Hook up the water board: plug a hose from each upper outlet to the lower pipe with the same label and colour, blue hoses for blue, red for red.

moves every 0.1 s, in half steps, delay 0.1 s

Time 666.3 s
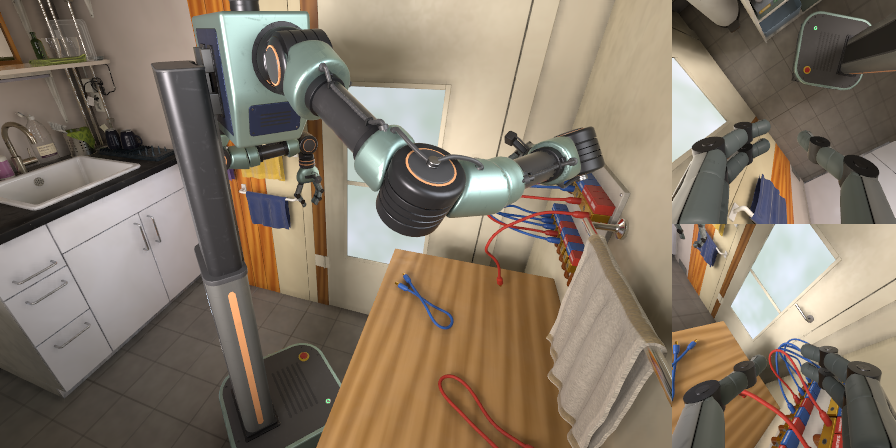C531 R602574437505547588568434532037t500473645i512526646m488526646e527547353 L474648547500600500417500445029t500524646i512477647m488477646e402588513

hold
hold
hold
hold
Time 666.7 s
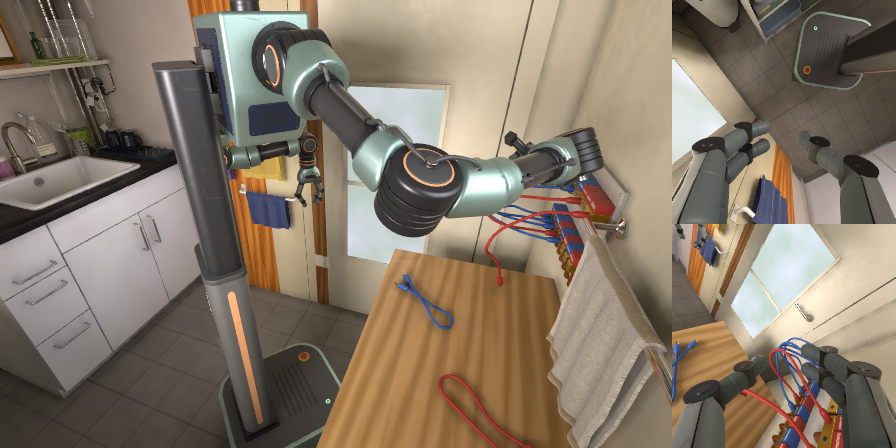C531 R603574438504547588568434532037t500473645i512526646m488526646e528547353 L474648547500600500417500444029t500524646i512477647m488477646e402588513

R496498500
R496506500e500510500 L498508501e500508500
R497516502e500520500 L498518501e500520500
R497528502e500532500 L498530501e500532500
R498538501e500540500 L498540501e500540500
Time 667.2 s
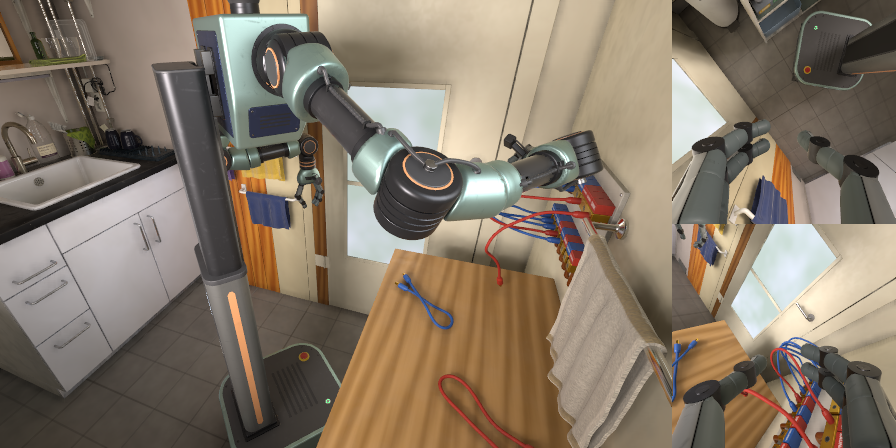C531 R602576438504547588568434532037t500473645i512526646m488526646e527549353 L474650547500600500417500444029t500524646i512477647m488477646e402590513

R497548499e499550503 L497550499e500544500
R497550499e499552503 L497552499e501544497
R496546500e499548503 L497548499e500542500
R496544500e498546501 L497544502e500542500
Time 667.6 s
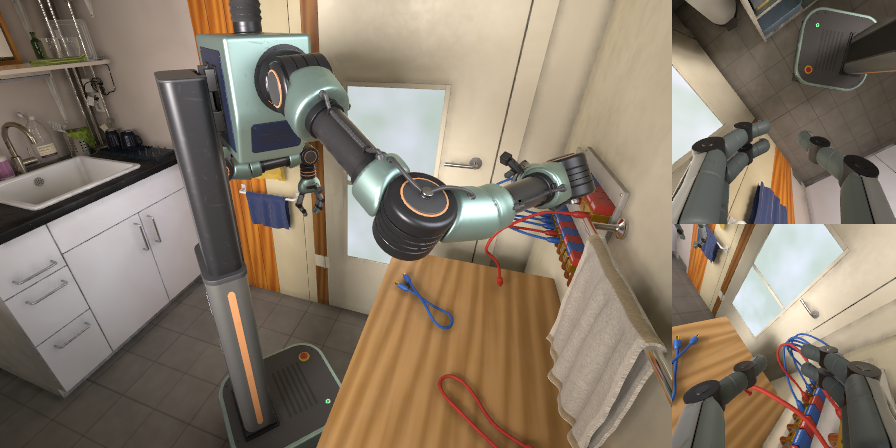C531 R603587438504547588568434532037t500473645i512526646m488526646e527561354 L474661547500600500417500444029t500524646i512477647m488477646e402601513

R497538502e500542500 L498538501e500542500
R498538501e500544500 L498540501e500544500
R498540501e500544500 L498544501e500544500
R497540499e500542500 L498542501e500542500
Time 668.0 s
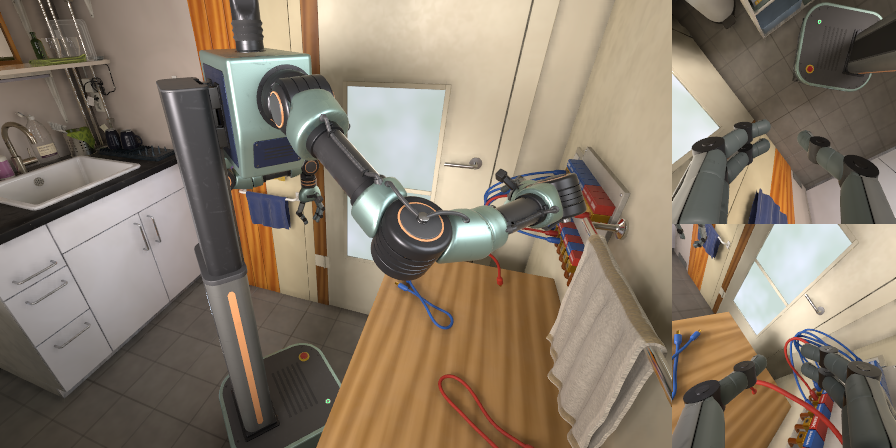C531 R603596438504547588568434532037t500473645i512526646m488526646e527570354 L474670547500600500417500444029t500524646i512477647m488477646e402610513

R496536500e500538500 L498538501e500540500
R496538500e500540500 L497538499e500540500
R497536502e500542500 L496538500e500542500
R497538502e500544500 L497540499e500544500
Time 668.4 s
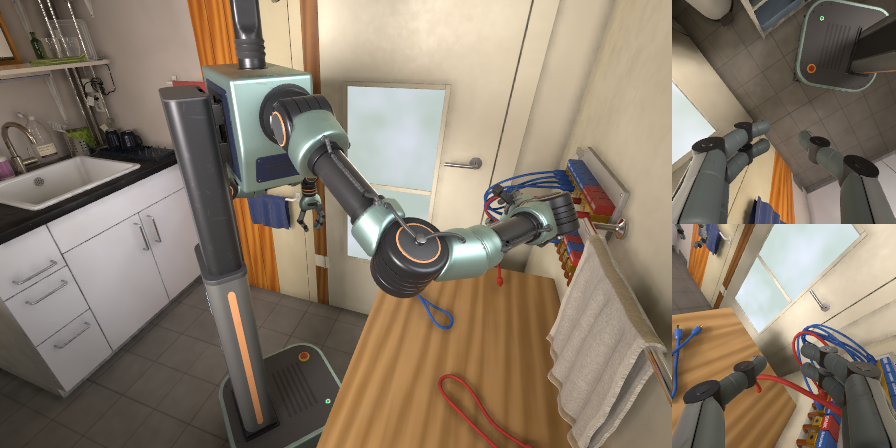C531 R602604438504547588568434532037t500473645i512526646m488526646e527576354 L474677547500600500417500444029t500524646i512477647m488477646e402616513

R498540501e500544500 L498542501e500544500
R497540499e500544500 L498542501e500544500
R497542499e500544500 L498544501e500544500
R496538500e500542500 L498540501e500542500
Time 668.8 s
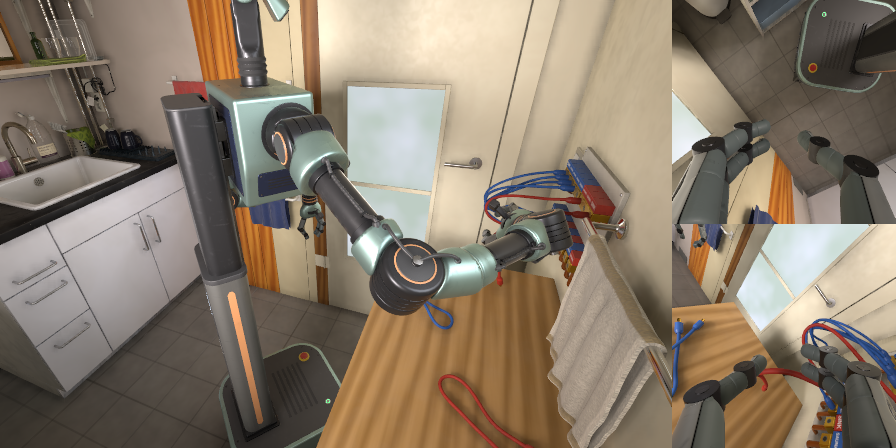C531 R603613438504547588568434532037t500473645i512526646m488526646e527585354 L474686547500600500417500444029t500524646i512477647m488477646e402625513

R497538502e500542500 L498540501e500542500
R497536502e502540499 L498538501e498542501
R498530501e501536497 L497532499e498542501
R497520499e502526496 L497522499e498534501
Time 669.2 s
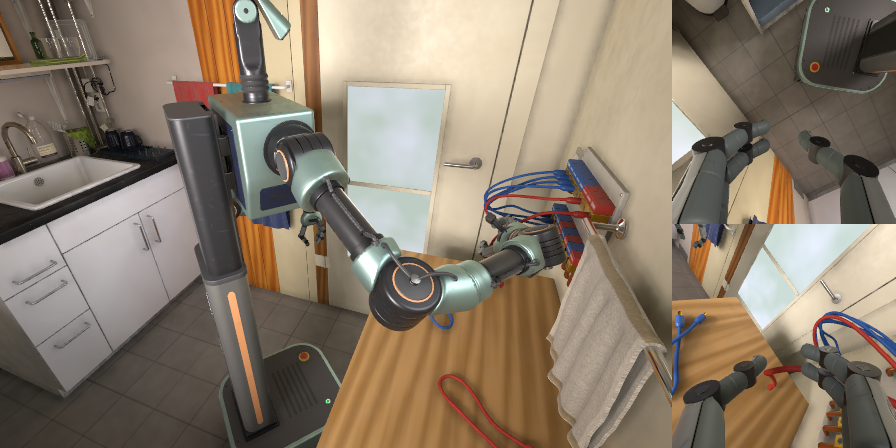C531 R602621438504547588568434532037t500473645i512526646m488526646e527593354 L474695547500600500417500444029t500524646i512477647m488477646e402634513

hold
hold
hold
R497500502
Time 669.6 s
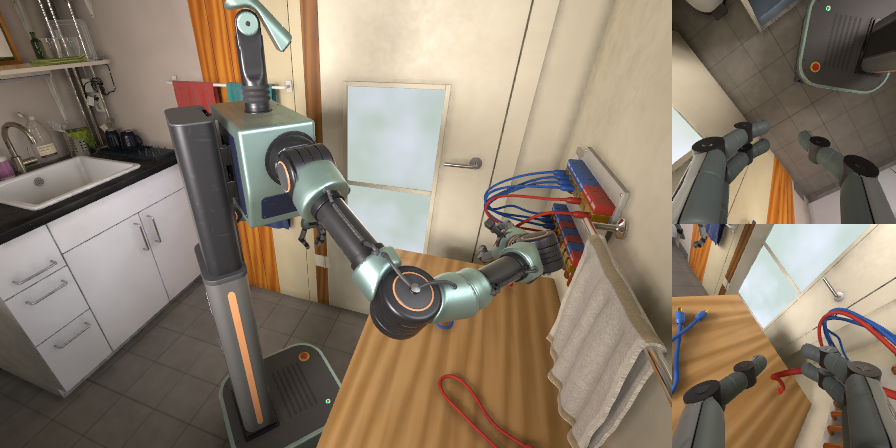C531 R603624438504547588568434532037t500473645i512526646m488526646e528596353 L474697547500600500417500444029t500524646i512477647m488477646e402638513

hold
L498500501
hold
hold
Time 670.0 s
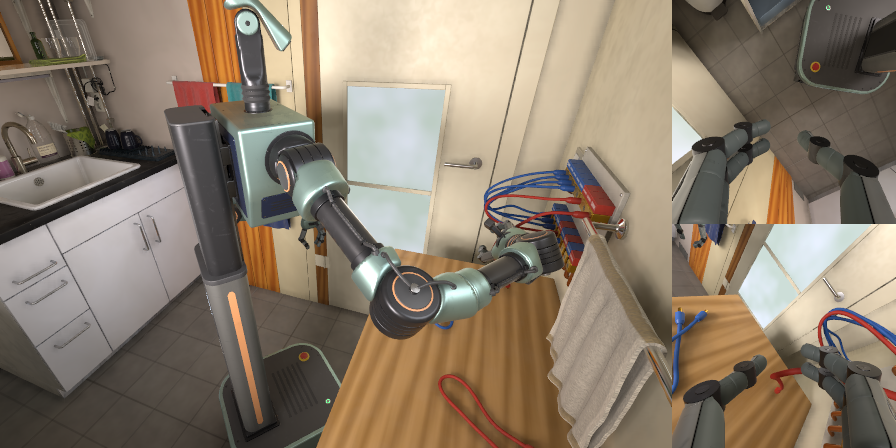C531 R603624438504547588568434532037t500473645i512526646m488526646e528597353 L474697547500600500417500444029t500524646i512477647m488477646e402638513

R500522493508506505500
R504550484516512511500
R505578474526520517500
R507594468534526522500
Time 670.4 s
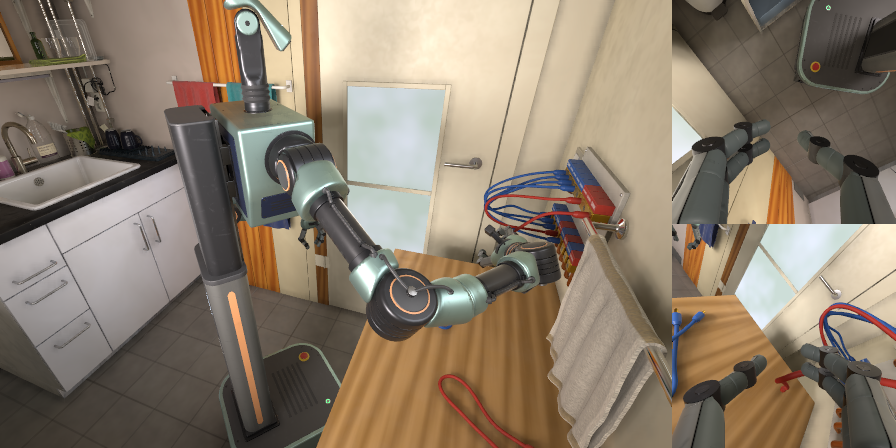C531 R603631436507540591573435523037t500473645i512526646m488526647e524602354 L474697547500600500417500444029t500524646i512477647m488477646e402638513

R509606464534532522500
R510600466530534519500
R507582477534538515500
R507564489541540510500
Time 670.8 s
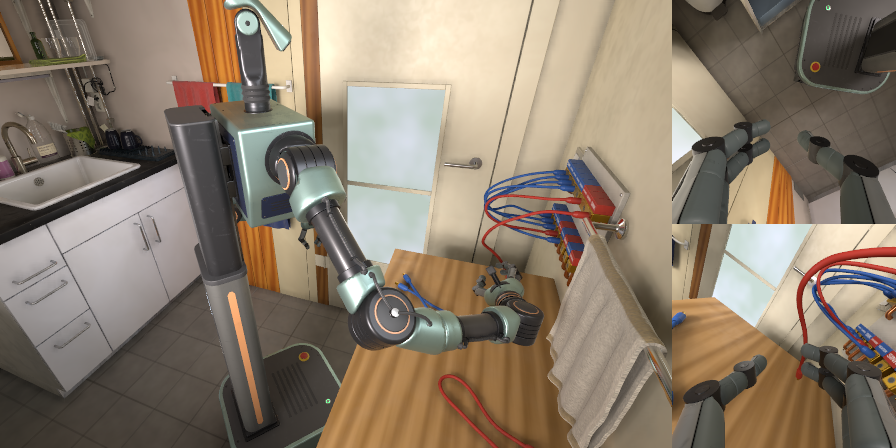C531 R606649429521522595582444495037t500473645i512526646m488526647e519612359 L474697547500600500417500444029t500524646i512477647m488477646e402638513

R512548505537538508500
R518536519529534506500
R521522532519522505500
R521508536511512503500
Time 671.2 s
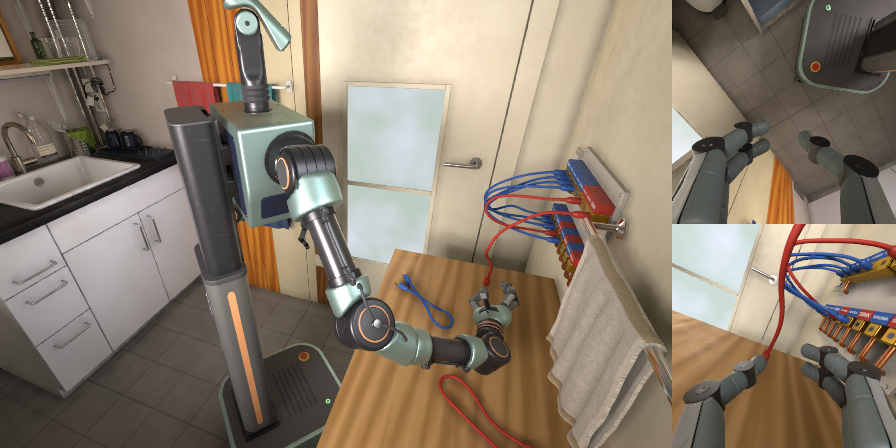C531 R610661430547498588579456457037t500473645i512526646m488526647e512626371 L474697547500600500417500444029t500524646i512477647m488477646e402638513

R515498526
R503498510
hold
hold
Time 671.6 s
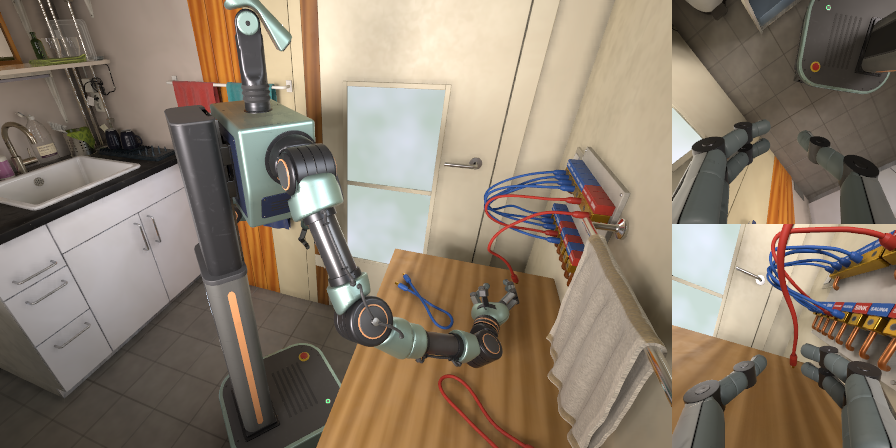C531 R613661434550496586578458453037t500473645i512526646m488526647e513628374 L474697547500600500417500444029t500524646i512477647m488477646e402638513

hold
R498498501
hold
hold
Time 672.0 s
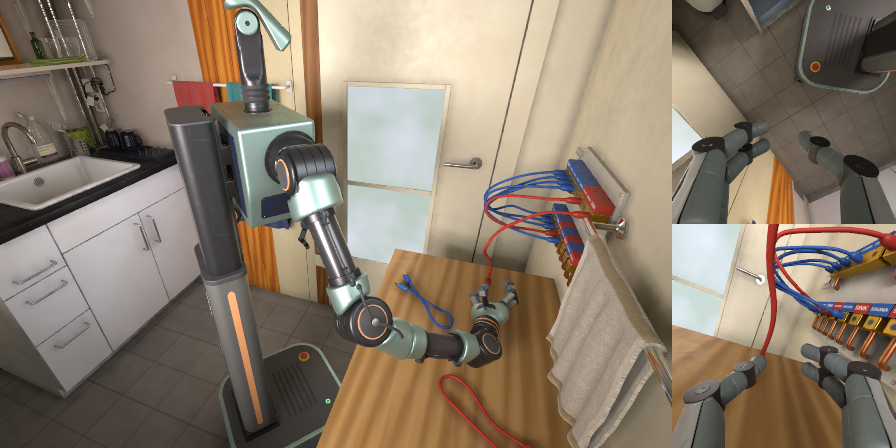C531 R613661434550496587578458453037t500473645i512526646m488526647e513628374 L474697547500600500417500444029t500524646i512477647m488477646e402638513

hold
hold
hold
hold
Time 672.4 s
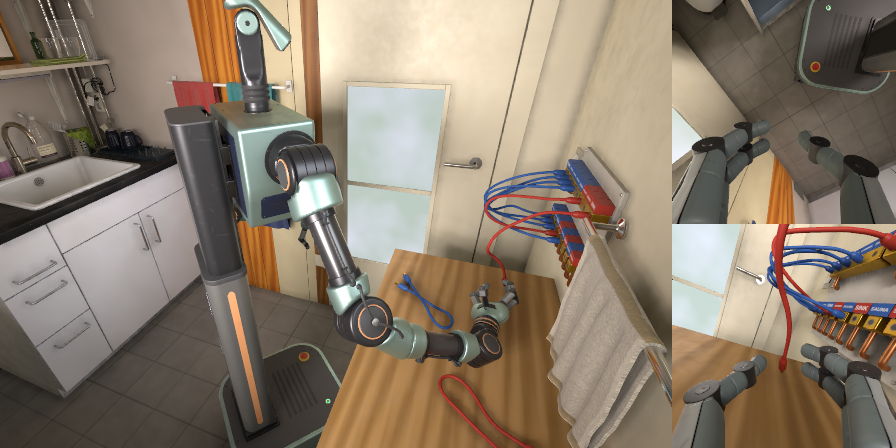C531 R613661434550496587578458453037t500473645i512526646m488526647e513628374 L474697547500600500417500444029t500524646i512477647m488477646e402638513

hold
hold
hold
hold
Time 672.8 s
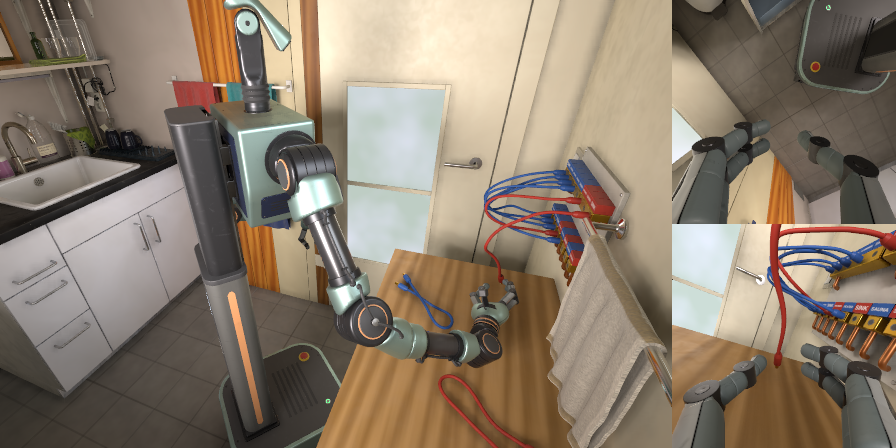C531 R613661434550496587578458453037t500473645i512526646m488526647e513628374 L474697547500600500417500444029t500524646i512477647m488477646e402638513

hold
hold
hold
hold
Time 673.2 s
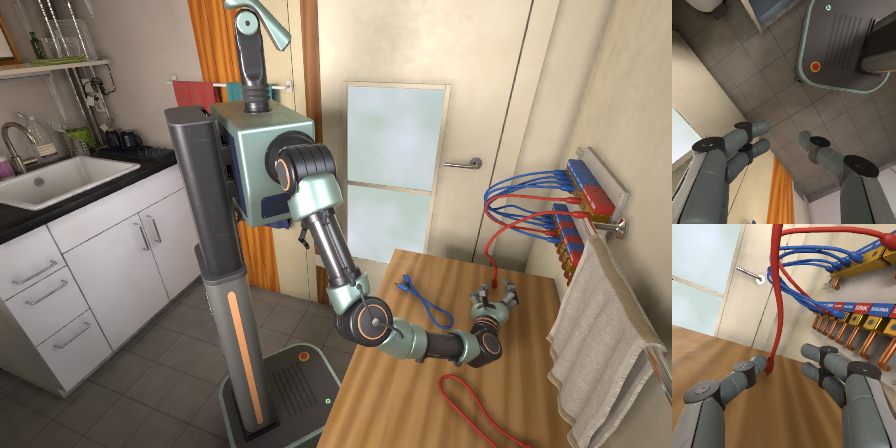C531 R613661434550496587578458453037t500473645i512526646m488526647e513628374 L474697547500600500417500444029t500524646i512477647m488477646e402638513

hold
hold
hold
hold
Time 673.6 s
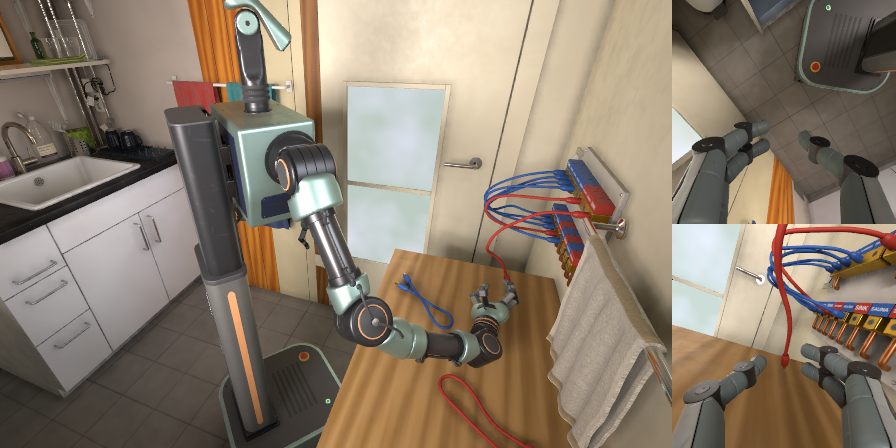C531 R613661434550496587578458453037t500473645i512526646m488526647e513628374 L474697547500600500417500444029t500524646i512477647m488477646e402638513

hold
hold
hold
hold
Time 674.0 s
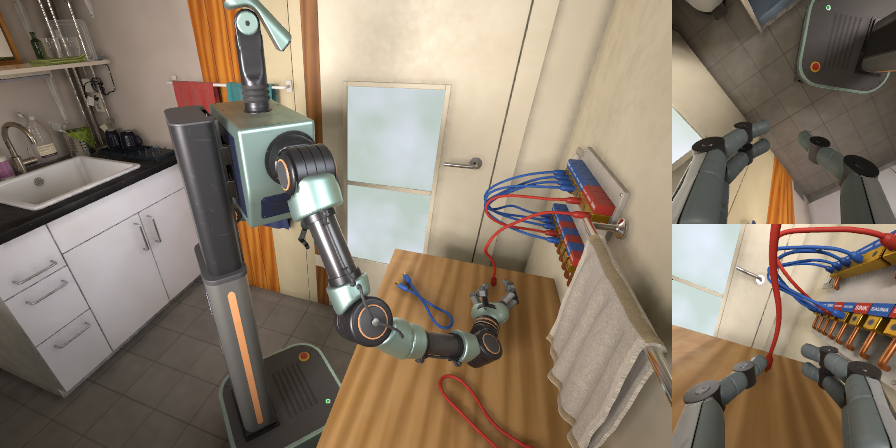C531 R613661434550496587578458453037t500473645i512526646m488526647e513628374 L474697547500600500417500444029t500524646i512477647m488477646e402638513

hold
hold
hold
hold
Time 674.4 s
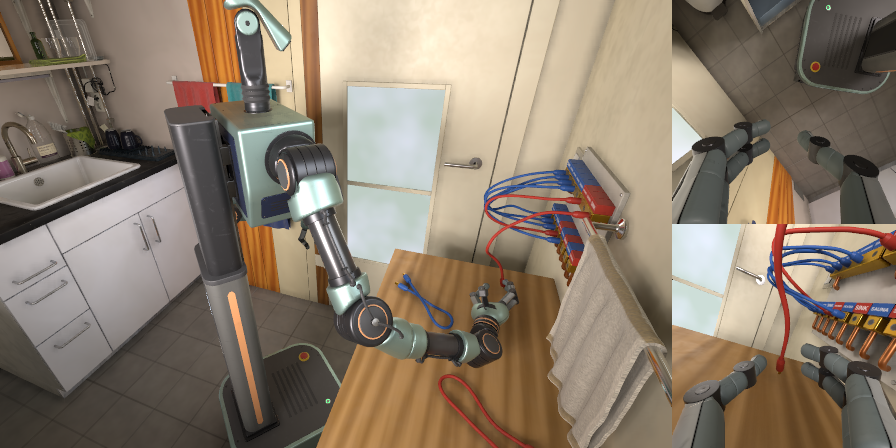C531 R613661434550496587578458453037t500473645i512526646m488526647e513628374 L474697547500600500417500444029t500524646i512477647m488477646e402638513

hold
hold
hold
hold
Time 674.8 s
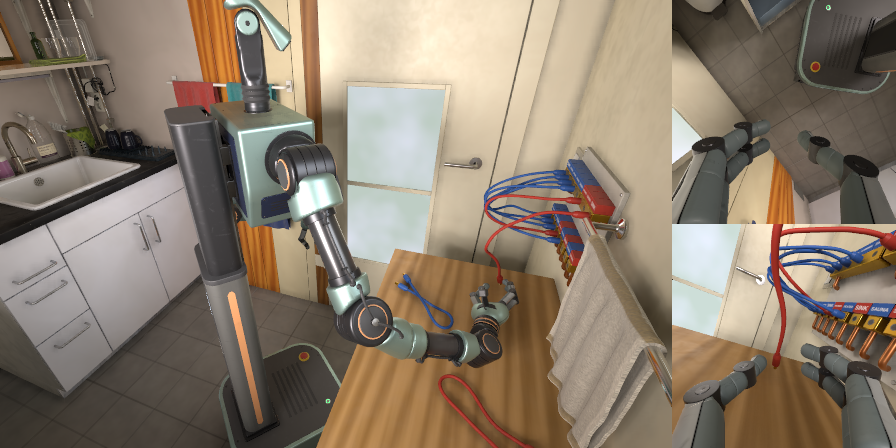C531 R613661434550496587578458453037t500473645i512526646m488526647e513628374 L474697547500600500417500444029t500524646i512477647m488477646e402638513

hold
hold
hold
hold
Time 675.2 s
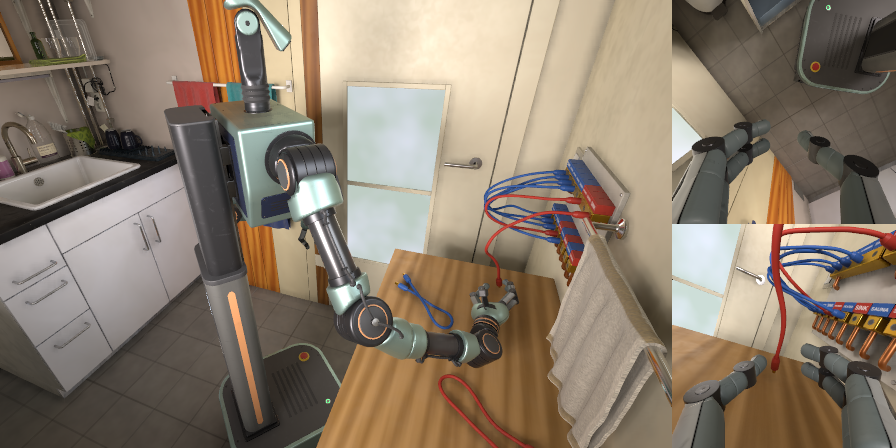C531 R613661434550496587578458453037t500473645i512526646m488526647e513628374 L474697547500600500417500444029t500524646i512477647m488477646e402638513

hold
hold
hold
hold
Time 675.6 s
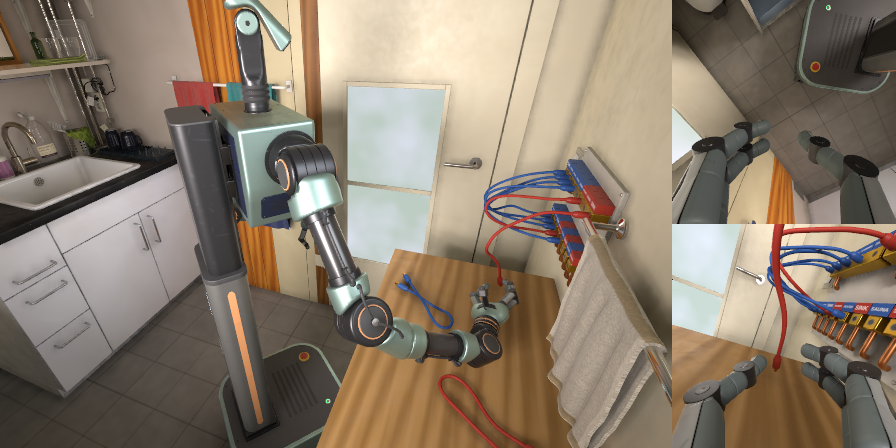C531 R613661434550496587578458453037t500473645i512526646m488526647e513628374 L474697547500600500417500444029t500524646i512477647m488477646e402638513

hold
R508514514499502510500
R518530531498504520500
R528540546497506527500
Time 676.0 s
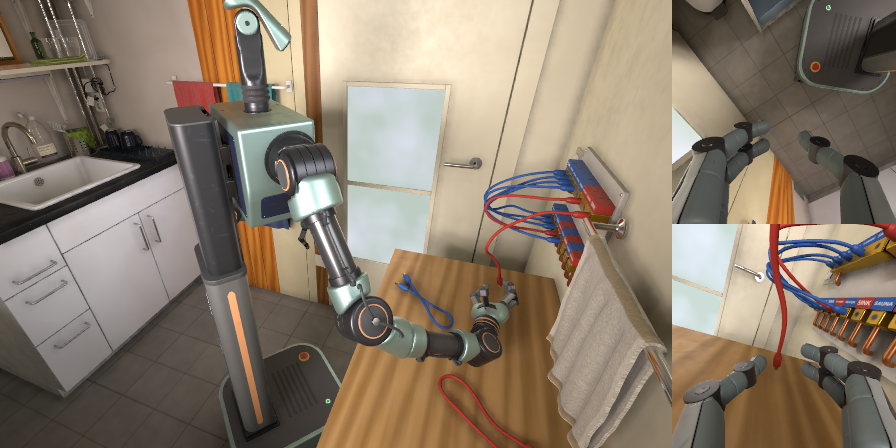C531 R614663436551499586579462453037t500473645i512526646m488526647e513628375 L474697547500600500417500444029t500524646i512477647m488477646e402638513

R531544552498508532500
R529538548498508529500
R520528537499508522500
R510514520
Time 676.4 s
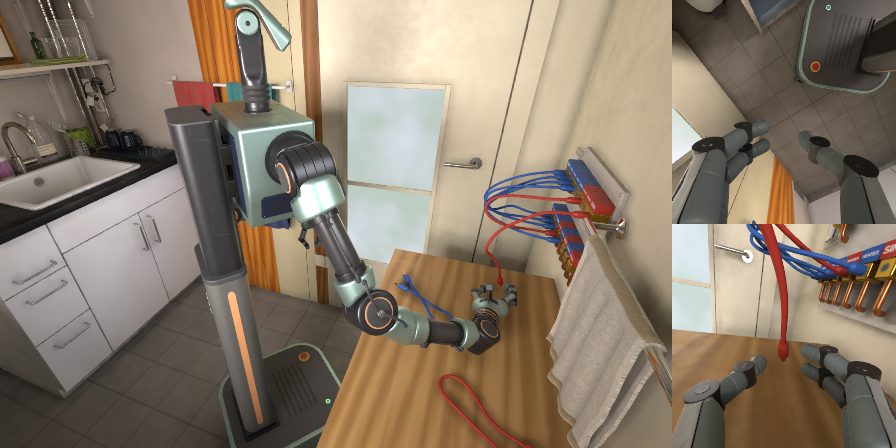C531 R621673446555511583583479448037t500473645i512526646m488526647e518632387 L474697547500600500417500444029t500524646i512477647m488477646e402638513

hold
R499498498498500501500
hold
hold
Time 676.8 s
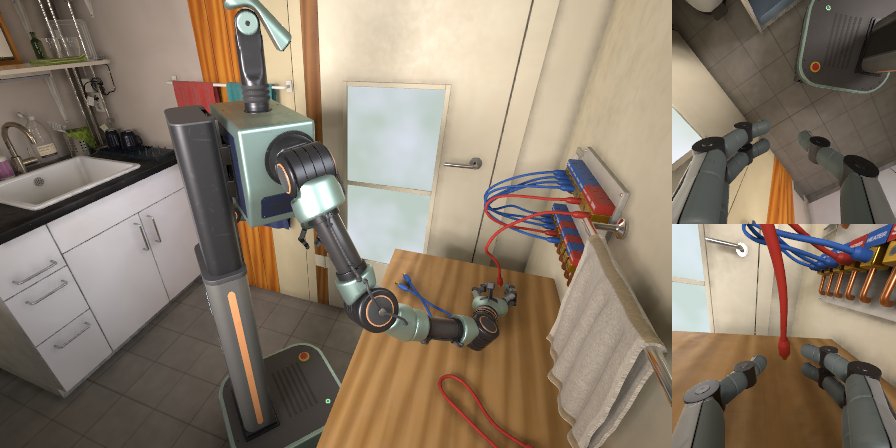C531 R621674447555512583583480448037t500473645i512526646m488526647e518632388 L474697547500600500417500444029t500524646i512477647m488477646e402638513

R506500515502500499500
R515502529
R520502534502500499500
R519502533501500497500
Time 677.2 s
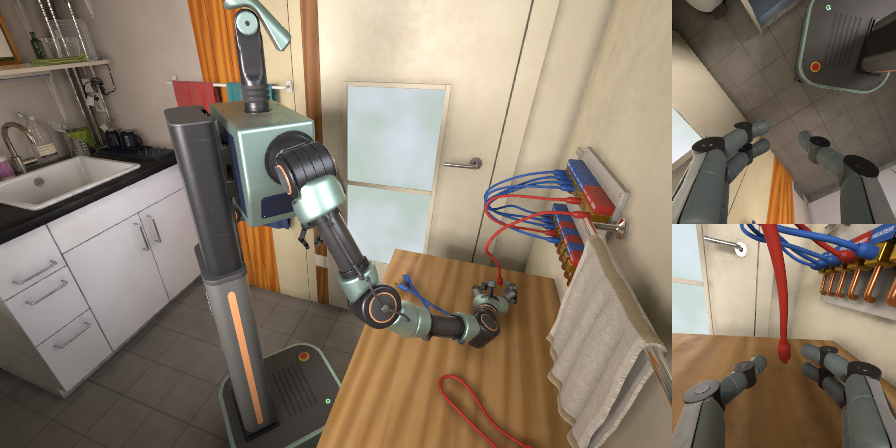C531 R624674451555511583583480448037t500473645i512526646m488526647e520632391 L474697547500600500417500444029t500524646i512477647m488477646e402638513

R517500529
R512500523
R505498513
hold
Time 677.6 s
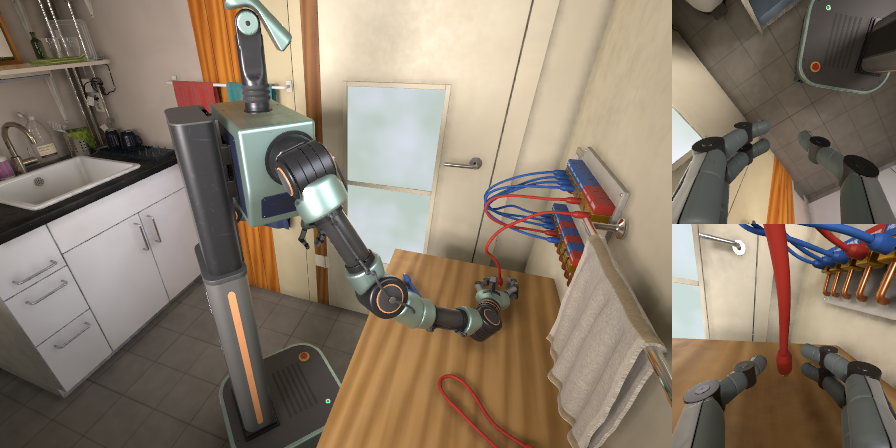C531 R627675456555510583583480448037t500473645i512526646m488526647e525631397 L474697547500600500417500444029t500524646i512477647m488477646e402638513

hold
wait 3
R499496498t500504500i500496500m500495500
R499494498
R497494499t500504500i500496500m500495500
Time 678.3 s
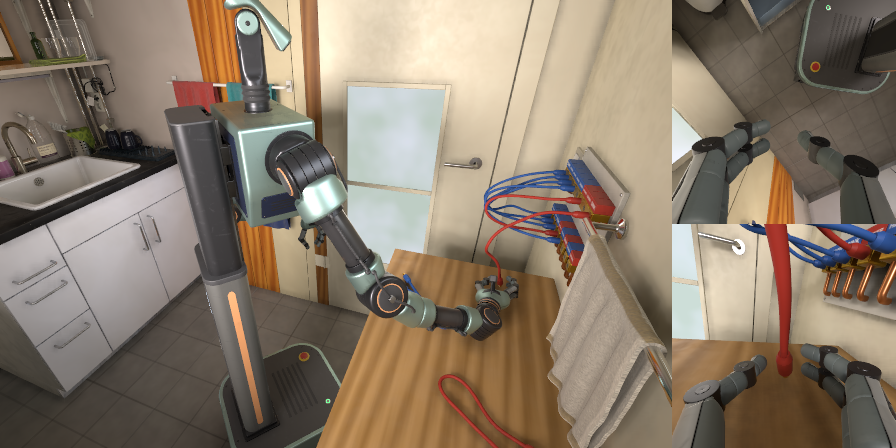C531 R627675456555511583583480448035t500473645i512526646m488526647e525631398 L474697547500600500417500444029t500524646i512477647m488477646e402638513

Rt500504500i500496500m500495500
Rt500504500i500496500m500495500
Rt500504500i500496500m500495500
Rt500504500i500496500m500495500
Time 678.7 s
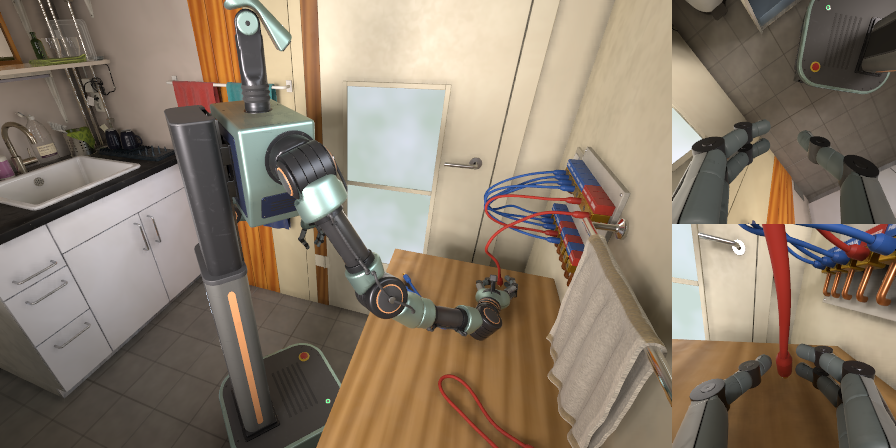C531 R627674456555511583583480448024t500479645i512521646m488519647e525631397 L474697547500600500417500444029t500524646i512477647m488477646e402638513

Rt500504500i500496500m500495500
Rt500504500i500496500m500495500
Rt500504500i500496500m500495500
Rt500499500i500496501m500500499
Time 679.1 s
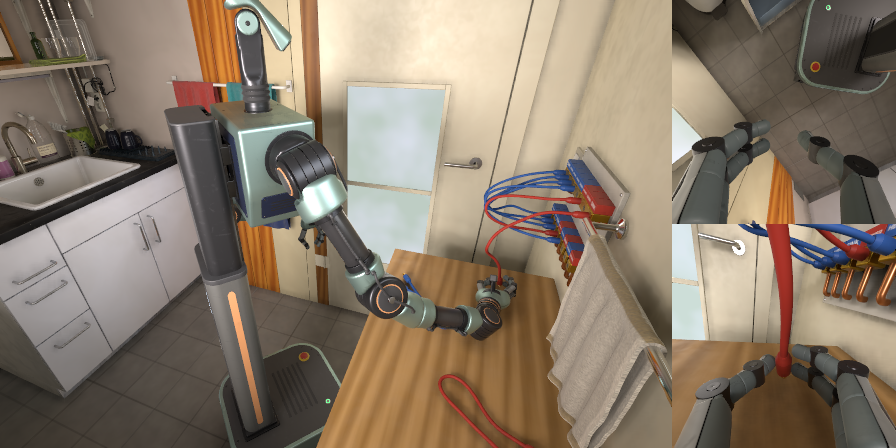C531 R627674456555511583583480448016t500483645i512516646m488515647e525631397 L474697547500600500417500444029t500524646i512477647m488477646e402638513

Ri500496500m500500499
Ri500495500
Ri500494500
Rt500507498i500496499m500496499
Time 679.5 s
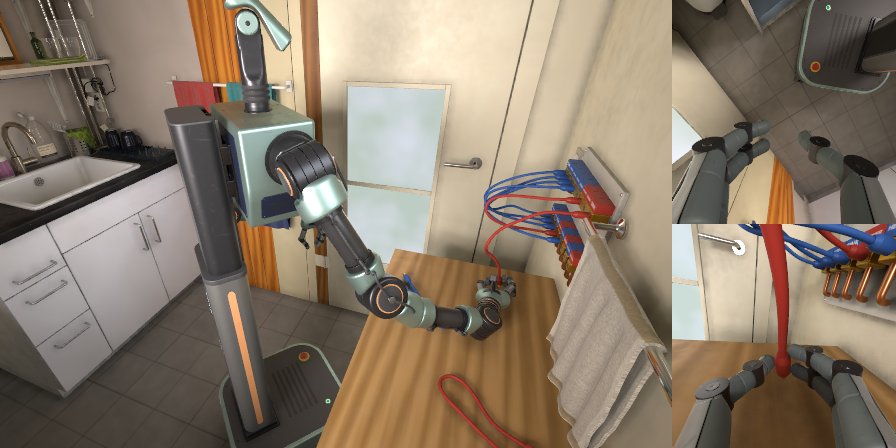C531 R627674456555511583583480448015t500481646i512512647m488514646e525631397 L474697547500600500417500444029t500524646i512477647m488477646e402638513

Rt500519492i500488494m500487495
Rt500523489i500485492m500484493
Rt500524488i500482490m500483492
Ri500481490m500481491
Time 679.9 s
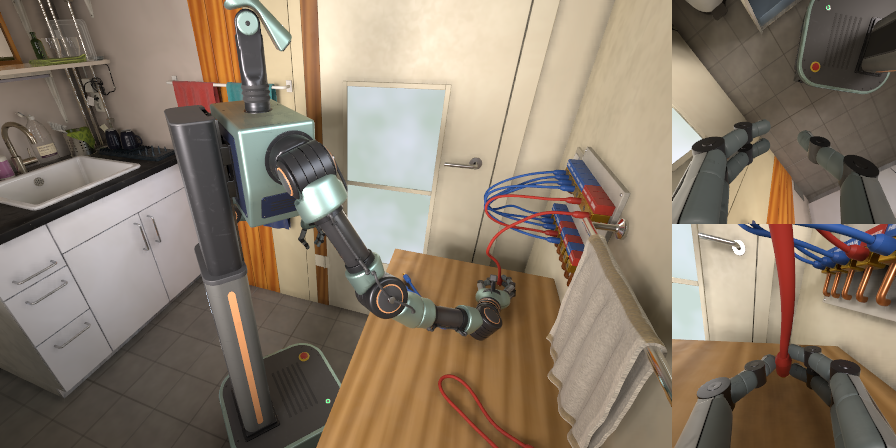C531 R627674456555511583583480448010t500485644i512511646m488513646e525631397 L474697547500600500417500444029t500524646i512477647m488477646e402638513

R497496499500498500500
R500490500491496493500
R504480502479494484500
R507472503467492475500
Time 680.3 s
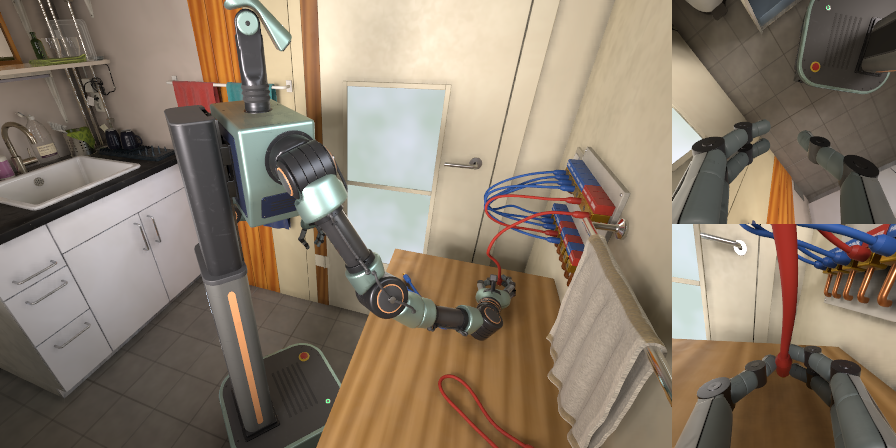C531 R627674456554511583583477449010t500485644i512511646m488512646e525631397 L474697547500600500417500444029t500524646i512477647m488477646e402638513

R507464503458490469500
R508458505452490463500
R508454505451490461500
R509446504452492459500
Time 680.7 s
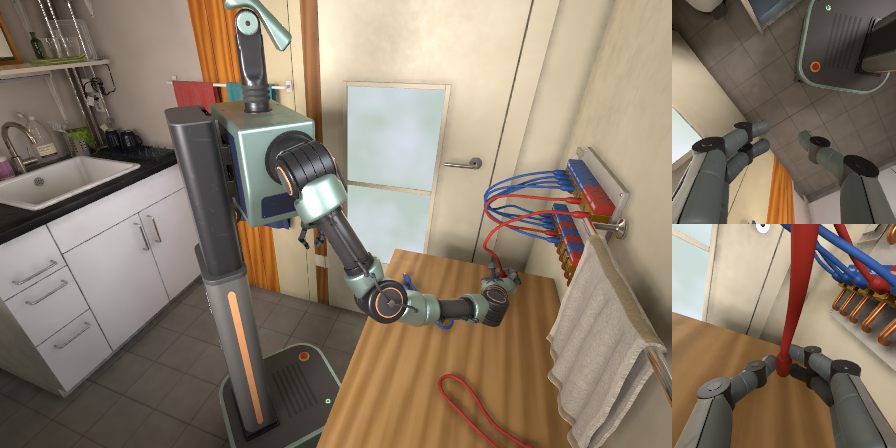C531 R629668457552524582578449465009t500485644i512511646m488512646e524631392 L474697547500600500417500444029t500524646i512477647m488477646e402638513

R511442503456494457500
R514436501455494455500
R515434502455496455500
R513440502455498455500
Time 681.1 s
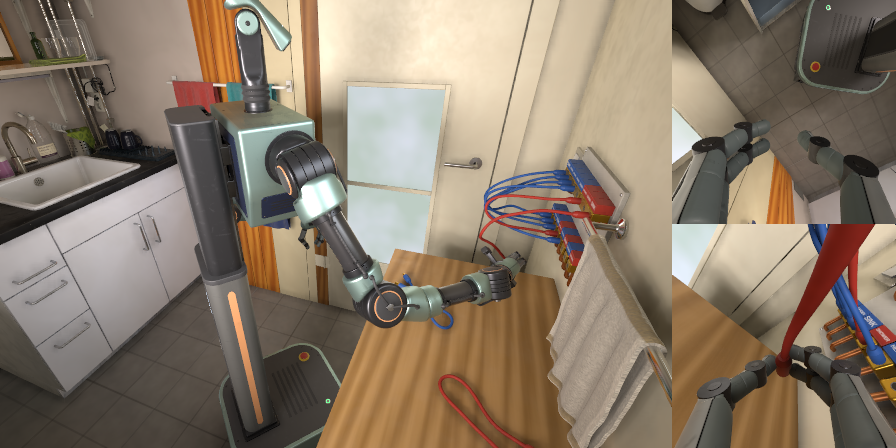C531 R632657458557534575559420491009t500485644i512510646m488512646e523630388 L474697547500600500417500444029t500524646i512477647m488477646e402638513

R509446499454500453500
R509454495456500454500
R510458494457502456500
R522462489461502458500
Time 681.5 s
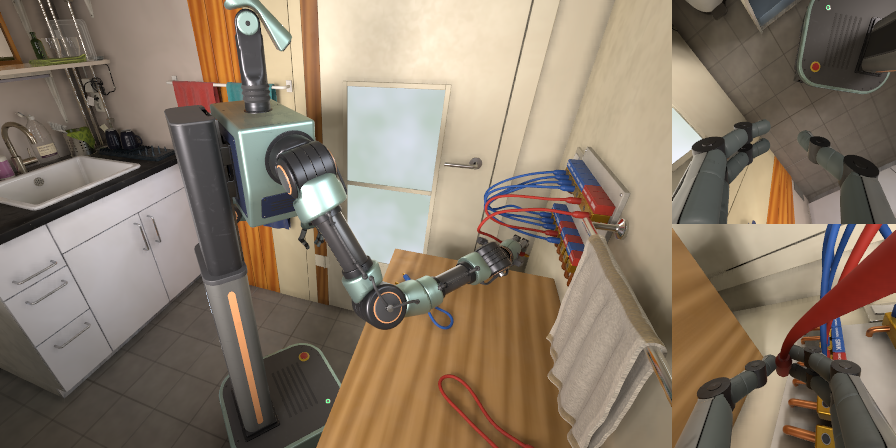C531 R635646457568536564531407520009t500485644i512510646m488512646e523630387 L474697547500600500417500444029t500524646i512477647m488477646e402638513

R531466486467502464500
R541474483477502474500
R539484484489502486500
R526490489496502493500
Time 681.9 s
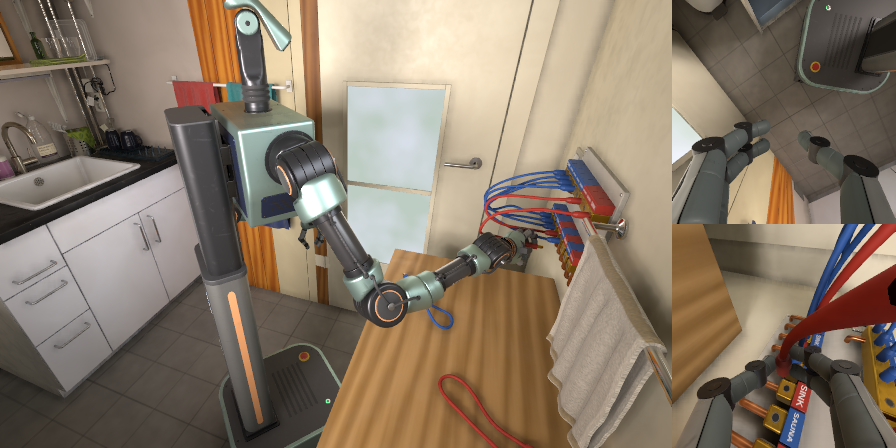C531 R643639454578531555507410542009t500485644i512510646m488512646e526629390 L474697547500600500417500444029t500524646i512477647m488477646e402638513

R509496495
hold
hold
hold
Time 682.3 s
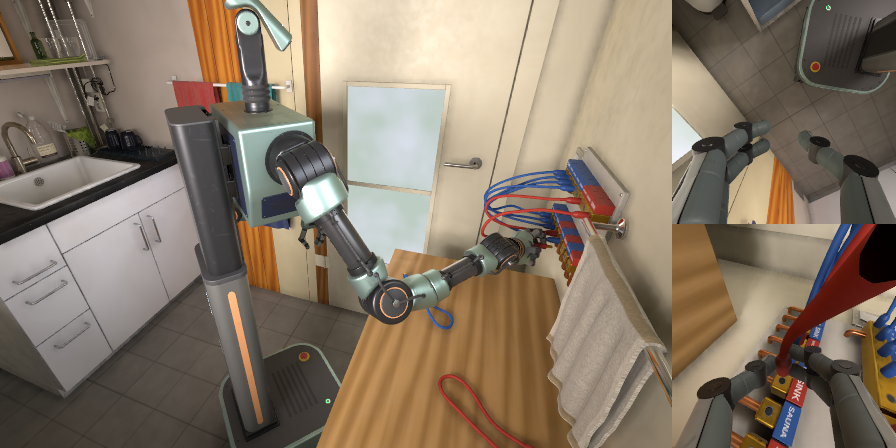C531 R645638453578531554506410543009t500485644i512510646m488512646e526628390 L474697547500600500417500444029t500524646i512477647m488477646e402638513

hold
hold
R497500499
hold
hold
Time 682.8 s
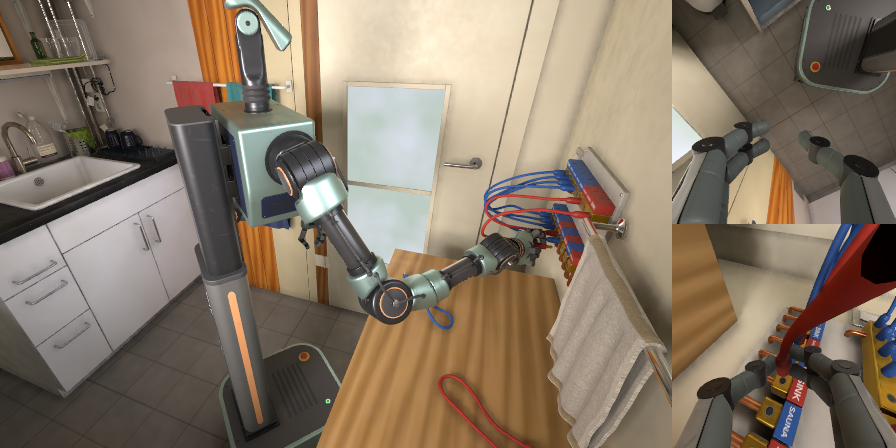C531 R645639453578531554506410543009t500485644i512510646m488512646e526628390 L474697547500600500417500444029t500524646i512477647m488477646e402638513

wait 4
R505496497
R513494495501500502500
R519494493
R519494493499500503500
